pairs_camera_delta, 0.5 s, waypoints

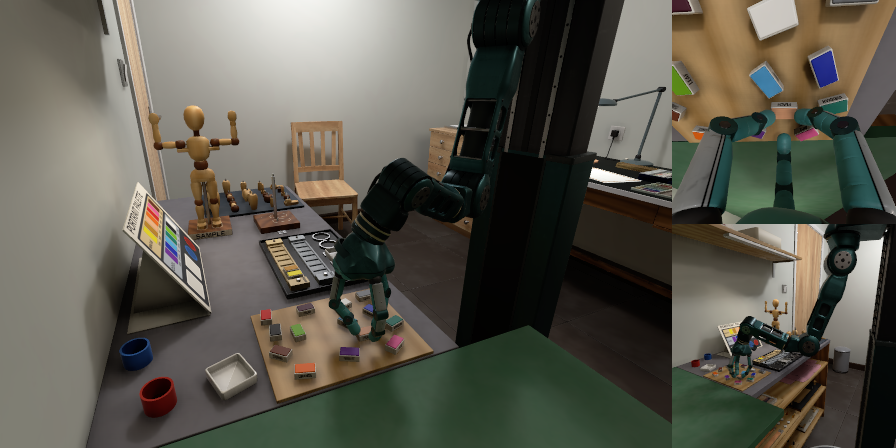R 53 171 603, 8 98 16, 98 -5 -19, 28, tips 0 -21 153, 20 12 153, -20 11 153. Base. Camera 1215, -1 -93 -37

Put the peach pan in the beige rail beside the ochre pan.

position x=+0 y=+0 z=+0 rotation rx=-0.4 ry=+0.7 rz=+0.3 grip=-23 thumb thumb_x=+0 thumb_y=+8 thumb_z=-4 index index_x=-12 index_y=-7 index_z=-6 middle middle_x=+12 middle_y=-7 middle_z=-6 | base forward=+0 left=+0 turn_left=+0.1
